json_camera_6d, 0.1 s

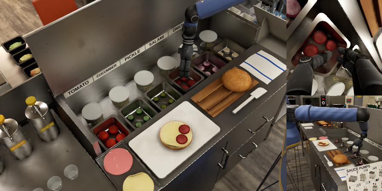R 240 -122 1727, -4 91 41, -25 39 -89, 14, tips 0 -19 177, 15 18 178, -15 17 178. Base. Camera 1369, -7 -64 -77
{"arm": {"position": [0.240, -0.122, 1.727], "rotation": [0.968, 0.136, -0.209, -0.246, 0.387, -0.889], "gripper": 0.014, "thumb": [0.000, -0.019, 0.177], "index": [0.015, 0.018, 0.178], "middle": [-0.015, 0.017, 0.178]}, "base": [0.000, 0.000, 0.000]}

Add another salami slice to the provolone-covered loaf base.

{"arm": {"position": [0.243, -0.099, 1.755], "rotation": [0.968, 0.136, -0.209, -0.248, 0.449, -0.859], "gripper": 0.014, "thumb": [0.000, -0.019, 0.177], "index": [0.015, 0.018, 0.178], "middle": [-0.015, 0.017, 0.178]}, "base": [0.000, 0.000, 0.000]}
